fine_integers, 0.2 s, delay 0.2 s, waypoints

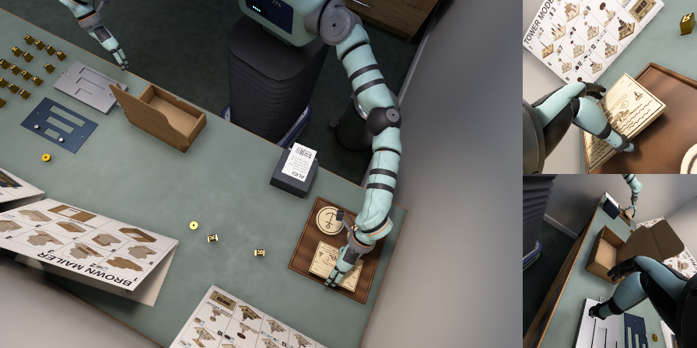R 517 -296 129, 0 0 -100, 22 98 0, 62, tips 12 2 105, 17 77 106, 3 76 105. L 614 624 46, 3 1 -100, -98 -20 -3, 81, tips 13 9 103, 19 -103 97, 3 -94 104. Base. Camera 860 437 1022, -32 -15 -93, -59 80 8
51679,-29592,12946,3439,31210,44,6161,1249,215,10496,1748,7663,10554,340,7609,10539,61359,62440,4623,-24195,19682,-280,8060,1304,934,10309,1948,-10284,9667,335,-9418,10366,0,0,0

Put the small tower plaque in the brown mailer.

51721,-29575,12910,3439,31214,59,6160,1235,218,10498,1752,7682,10553,339,7604,10544,61366,62457,4660,-24194,19692,-287,8017,1304,-80,10600,1957,-10301,9657,390,-8348,10537,24,50,-9
